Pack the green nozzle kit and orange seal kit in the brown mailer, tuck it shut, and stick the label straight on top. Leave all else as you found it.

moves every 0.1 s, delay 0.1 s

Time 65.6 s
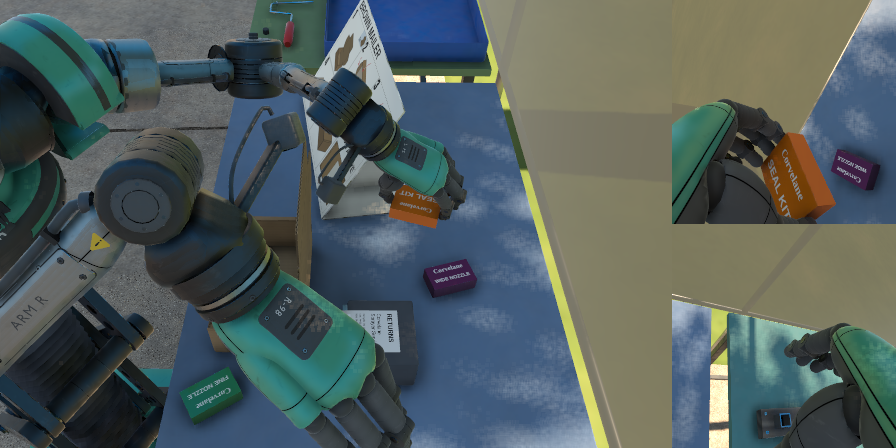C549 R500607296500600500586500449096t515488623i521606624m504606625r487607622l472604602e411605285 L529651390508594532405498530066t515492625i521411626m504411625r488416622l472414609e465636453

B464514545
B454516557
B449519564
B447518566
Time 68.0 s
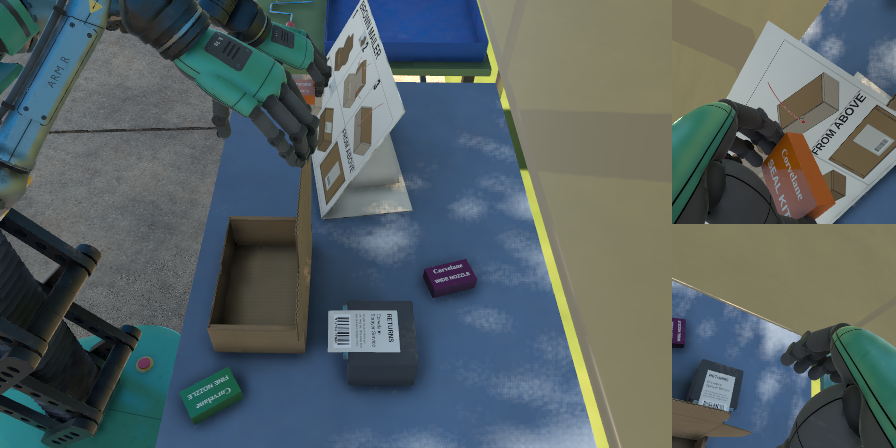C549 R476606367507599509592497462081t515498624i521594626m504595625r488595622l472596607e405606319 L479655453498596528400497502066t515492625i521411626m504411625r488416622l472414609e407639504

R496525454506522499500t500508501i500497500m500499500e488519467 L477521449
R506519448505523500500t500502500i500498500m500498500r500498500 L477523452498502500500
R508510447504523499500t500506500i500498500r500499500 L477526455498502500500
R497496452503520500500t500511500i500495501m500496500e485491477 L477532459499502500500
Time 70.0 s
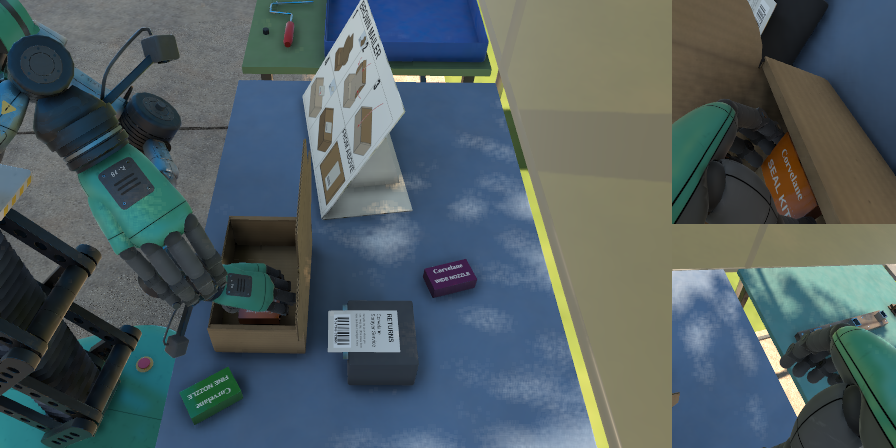C549 R462618339513599510563500422075t515502625i521592625m504592625r488593622l473594608e388603294 L467712380500593538400499502066t515492625i521411626m504411625r488416622l472414609e416663444

L500514500t500492499i500504500m500504500
L500508500t500497500i500501500m500501500
Lt500501500i500499500m500499500r500499500
Lt500501500i500499500r500498500l500498500
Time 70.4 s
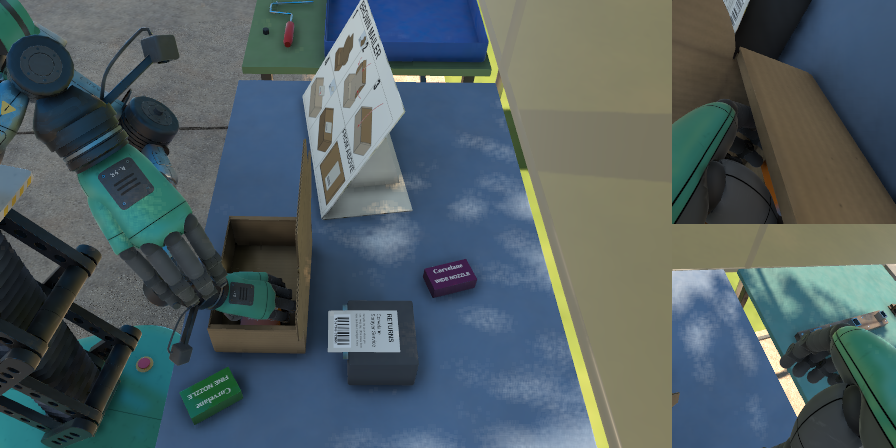C549 R462618339513599510563500422075t515502625i521592625m504592625r488593622l473594608e388603294 L467715380500593537400500502069t515493624i521409625m504410625r488415622l472413609e415664444

Lt500502500i500498500m500498500r500497500
Lt500502500i500497500m500497500r500497500l500497500
Lt500507500i500494500m500494500r500493500l500494499
Lt500509500i500493500m500494500r500488500l500490497
Lt500508500i500496500r500490500
Li500499500
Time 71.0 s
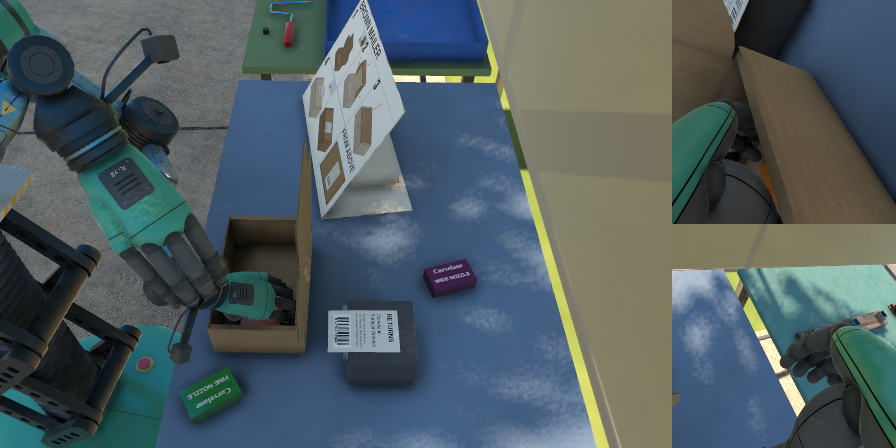C549 R462618339513599510563500422075t515502625i521592625m504592625r488593622l473594608e389603294 L467715380500593537400500502083t515501625i521402625m504404625r487405622l472405607e415664444

hold
hold
L500488500
L500475500
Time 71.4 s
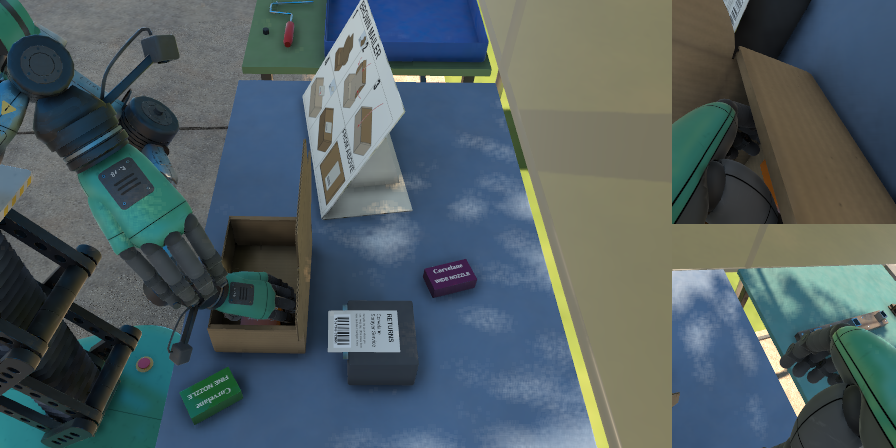C549 R462618339513599510563500422075t515502625i521592625m504592625r488593622l473594608e388603294 L467714380500593537400499502086t515504624i521403625m504403625r487402622l472403606e415664444

L500461500
L500455500
L500449502495500503500e511485508
L499449507490500508500
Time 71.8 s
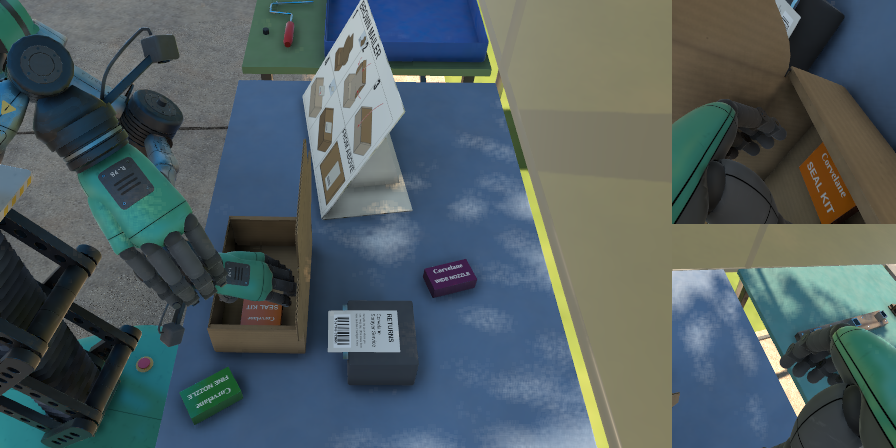C549 R462618339513599510563500422075t515502625i521592625m504592625r488593622l473594608e388603294 L467696380499594535400499502086t515504624i521403625m504403625r487402622l472403606e419659446

L497454516484501513500
R500502501 L495462524480502516500
R498512501e495498496 L493475532477502517500
R496525502e492500492 L491488537477502517500
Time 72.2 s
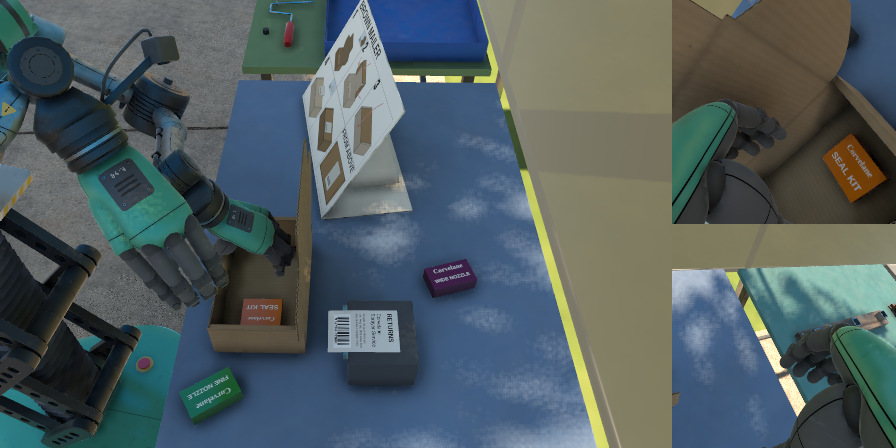C549 R462621340513599510563500422075t515502625i521592625m504592625r488593622l473594608e388603293 L464680389478597506403478509086t515504624i521403625m504403625r487402622l472403606e419659458

R494539502501499500500 L489500539477503517500
R493549503 L490506537478505514500
R492556502501499500500 L491511530489507503500
R492556502 L493511522501507492500
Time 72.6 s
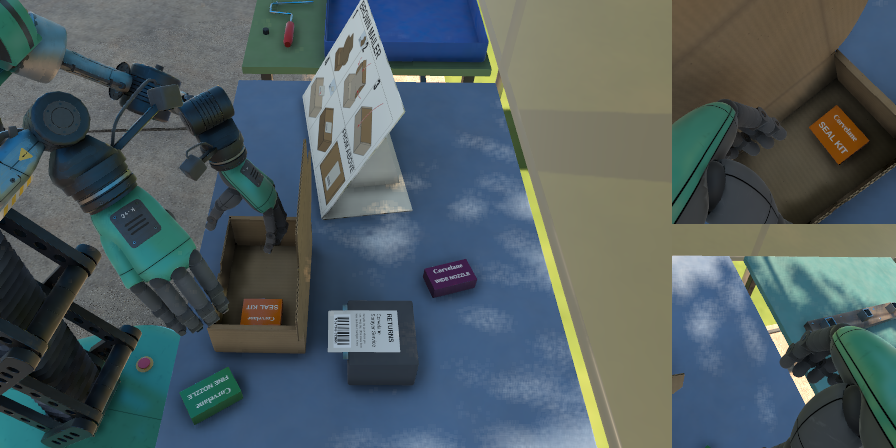C549 R460638341513599511564500423075t515502625i521592625m504592625r488593622l473594608e385610289 L460682401465593486407468521086t515504624i521403625m504403625r487402622l472403606e409666476

R492555502e495520494 L494508513510506486500
R492555503501500500500e495519495 L494507508513503486500
R492555504e495520495 L496503503512501489500
R492556504502500500500e495522496 L498501501508500493500
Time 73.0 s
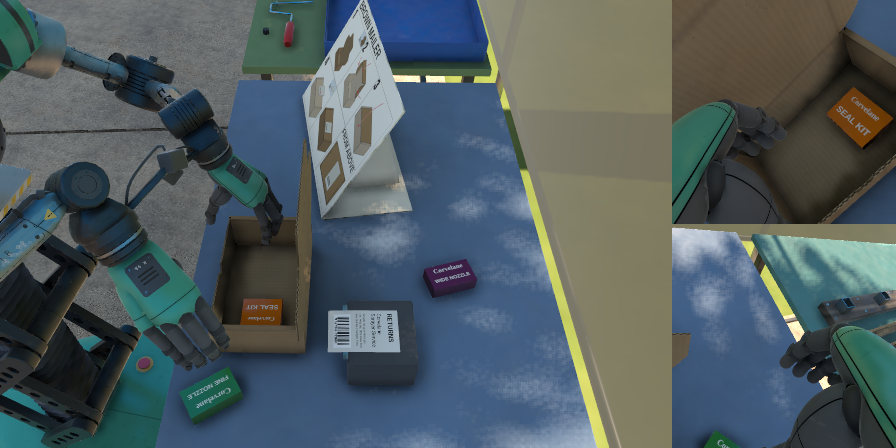C549 R457661342513598512564500423075t515502625i521592625m504592625r488593622l473594608e383618287 L458685406482598502404482522086t515504624i521403625m504403625r487402622l472403606e407665481

R492556504502502500500e497526499
R491555504502504500500 L500500500501500499500
R491555504500506501500 L500500500
R492555502499506501500
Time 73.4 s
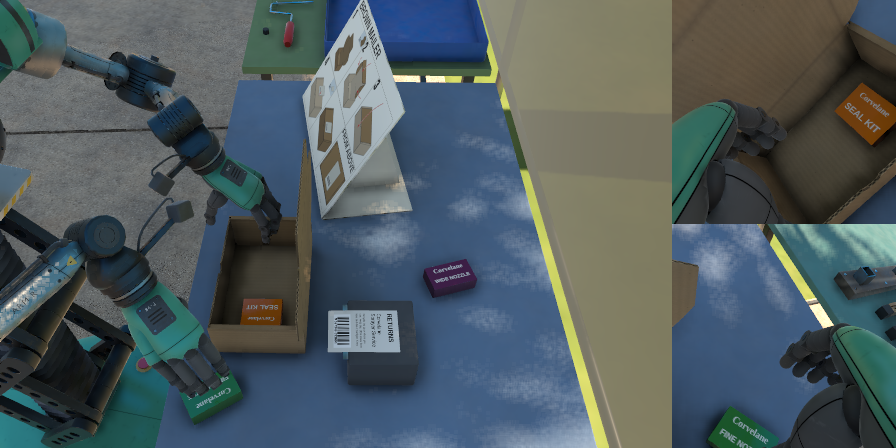C549 R454684343513598513560502420075t515502625i521592625m504592625r488593622l473594608e383628288 L459685406485599505404485522086t515504624i521403625m504403625r487402622l472403606e407665481

R493552502498506501500
R494548501497506502500e507519512
R497537501497505501500e508514512
R499525501498504501500
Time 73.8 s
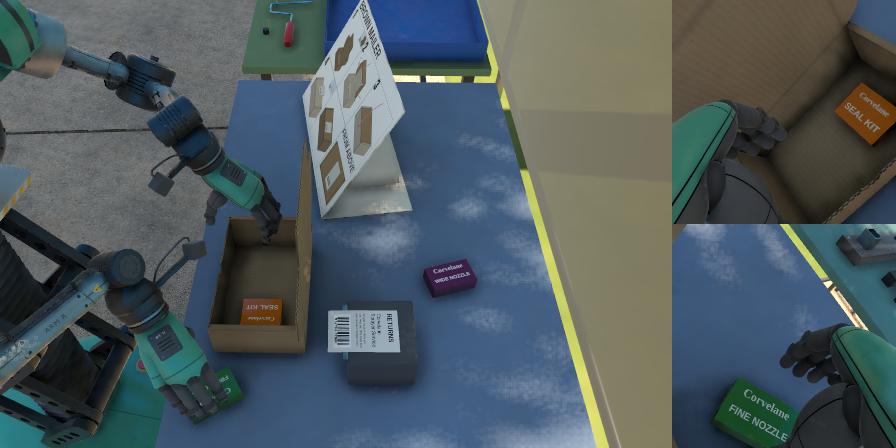C549 R452703344512599508554500416075t515502625i521592625m504592625r488593622l473594608e385637292 L459685406485599505404485522086t515504624i521403625m504403625r487402622l472403606e407665481

R499513501
hold
hold
hold
hold
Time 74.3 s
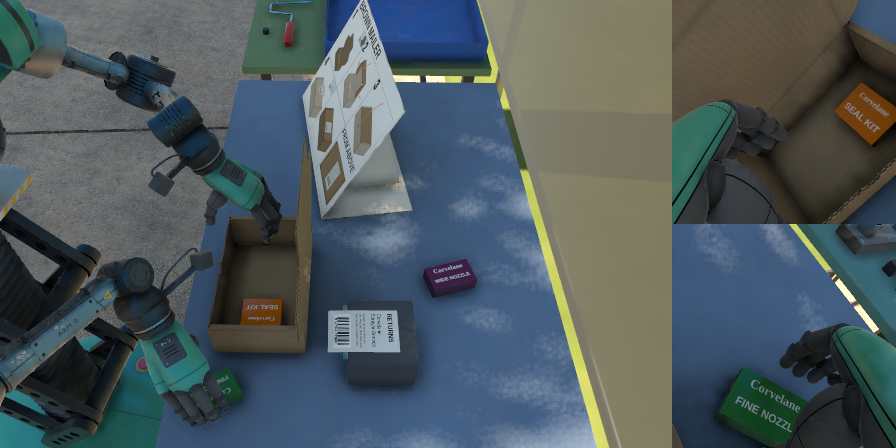C549 R451706344512599508552500415075t515502625i521592625m504592625r488593622l473594608e386638293 L459685406485599505404485522086t515504624i521403625m504403625r487402622l472403606e407665481

R501506499
R502512499
R501516499
R501515499t500501500i500497500m500497500r500497500l500498501
R501512499t500507500i500491500m500492500r500492500l500492502
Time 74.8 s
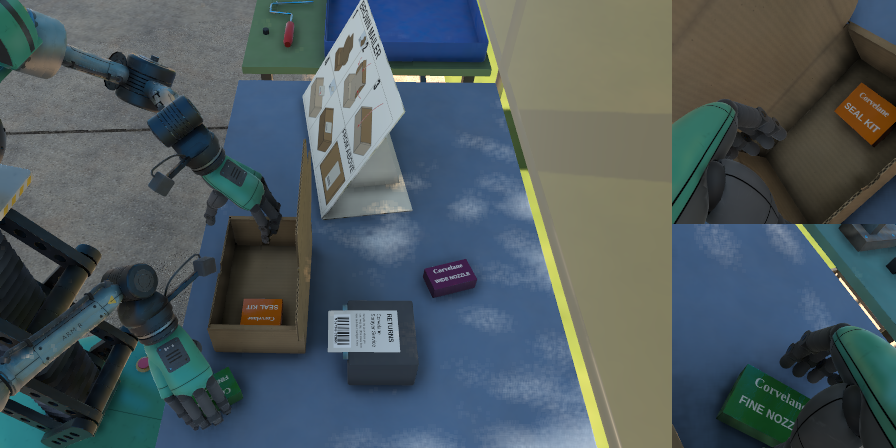C549 R452711343511599508552500415075t515502625i521592625m504592625r488593622l473594608e386641294 L459685406485599505404484522086t515504624i521403625m504403625r487402622l472403606e407665481

R501509500t500511500i500488500m500488500r500488500l500489501
R500505501t500511500i500488500m500488500r500488500l500489501
Rt500510500i500488500m500488500r500488500l500489500
Rt500509500i500489500m500488500r500488500l500489500
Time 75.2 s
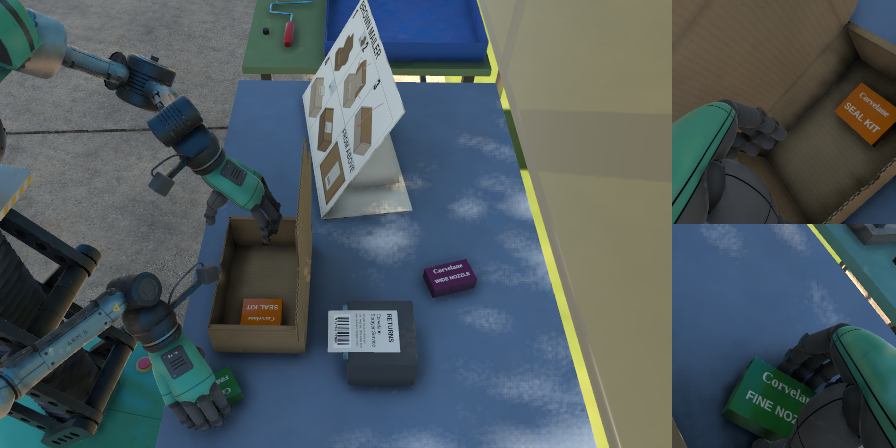C549 R452714343512599508552500415049t515513625i521577625m504577625r488578622l473580609e386642295 L459685406485599505404485522086t515504624i521403625m504403625r487402622l472403606e407665481

Rt500505500i500499500m500495500r500495500l500497500
Rt500502499i500500499m500501499r500499500l500498500
Rt500508499i500499499m500502499r500499500
Rt500512498i500495499m500499499
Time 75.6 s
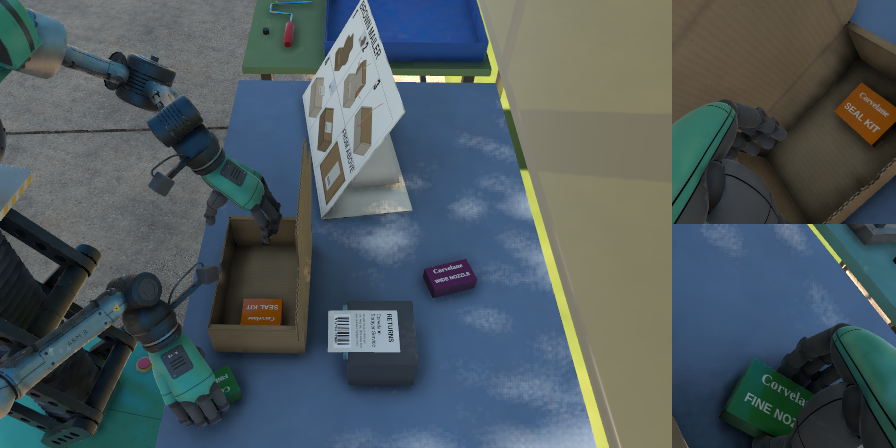C549 R452714343512599508552500415047t516513625i521576625m504575625r487575622l473575610e386642295 L459685406485599505404485522086t515504624i521403625m504403625r487402622l472403606e407665481

R500495500r500499499
R500487500t499512498i500493499m500495499r500498499l500497500
R500477500i500492499e501488496
R500469500r500499500l500500499e501485494
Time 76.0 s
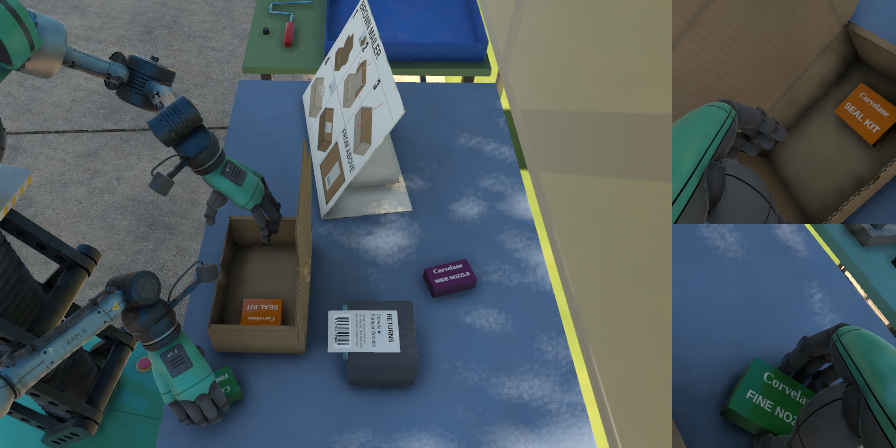C549 R452711343512599508552500415046t516515624i521575625m504575625r487575621l473573610e386640294 L459685406485599505404484522086t515504624i521403625m504403625r487402622l472403606e407665481

R500469499e501486495
R500475500i500494500m500497500
R500484500l500499500
hold
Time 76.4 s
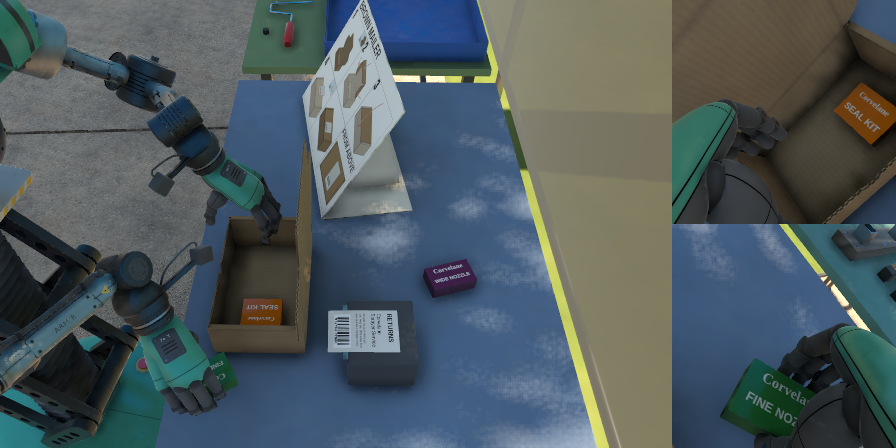C549 R452700343512599508552500415046t516514624i521575626m504575626r487575622l473574609e386635292 L459685406485599505404484522086t515504624i521403625m504403625r487402622l472403606e407665481

hold
R499500500
hold
R500498501 L500499502t500498500i500502500m500503500r500502500l500503501
R501490504500496500500 L505494510498500500500t500492500i500508500m500509500r500508500l500507503
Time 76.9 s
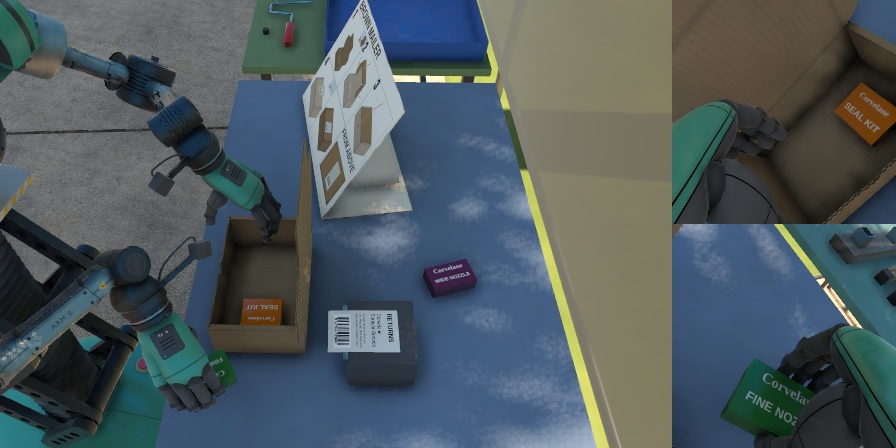C549 R452699343512599508552500415046t516514624i521575626m504575626r487575622l473574609e386635292 L459685406485599505404484522085t515503624i521403625m504403625r487403622l472404606e407665481

R503480510500492500500 L511488520496500500500t500488500i500512500m500512500r500512500l500512503
R506474524500486500500 L514479533494499500500t500489500i500511500m500512500r500512500l500513501
R510473537500482500500e515488512 L514471541492498500500t500489500i500511500m500512500r500512500l500511500
R511480548500479500500e519490518 L510465546491498500500t500490500i500511500m500512500r500512500l500510500
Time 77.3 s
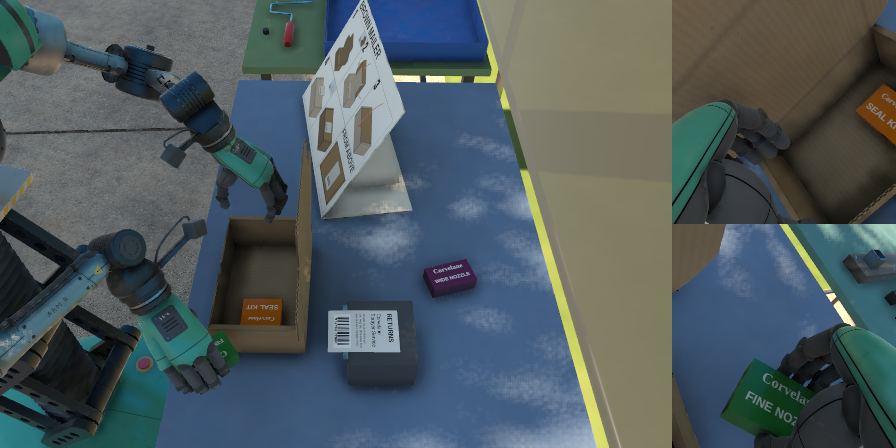C549 R455691352510599510566501425046t516514624i521575626m504575626r487575622l473574609e389632294 L464678417485599497403486522059t515491625i521416626m504417625r488417622l472420609e404661490

R511487552500479500500e520494521 L505463545491498500500t500490500i500512500m500512500r500512500l500505500
R510496553500478500500e519500523 L500461543492498500500t500491500i500512500m500510500r500511500l500505500
R510501553501477500500t498512499e518501525 L497459541493498501500t500490500i500506500m500505500r500505500l500504500
R510505552501477500500e517502526 L494458540493498501500t500497500i500504500m500503500r500503500l500504500
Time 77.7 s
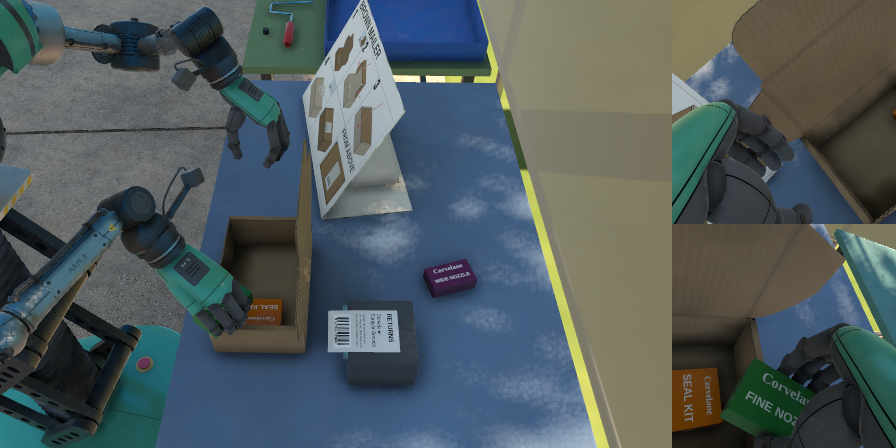C549 R459688373506599512586501449046t515514624i521575626m504575626r487575622l473574609e397631304 L464662434485598485403489520034t515479625i521430626m504430625r488430622l472426609e398655502

R510507553501478499500e516503528 L492457539492499500500t500496500r500501500
R511508553501478499500e515505530 L490458538492499500500t500498499i500503499m500502499
R513507553501479499500e514504532 L489456537492498501500t500498500i500501500m500501500
R514506551501480499500e513504533 L488457536492498501500
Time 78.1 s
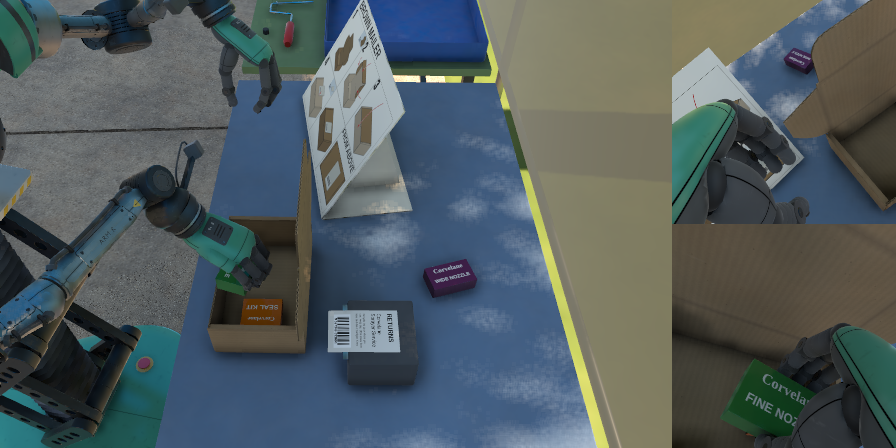C549 R464691395502599513597501477046t515514624i521575626m504575626r487575622l473574609e403632316 L461645449486595474402491520028t515475624i521433625m504432625r488431622l472429609e392649510

R514507546500481499500e511504531 L487457536492498501500e490487512
R511516530500486499500e505508522 L487456535492498500500e489484514
R505527514501492499500e500513512 L486455535491498501500e488480514
R501536503501497499500e497517505 L487454533489498501500e490481512
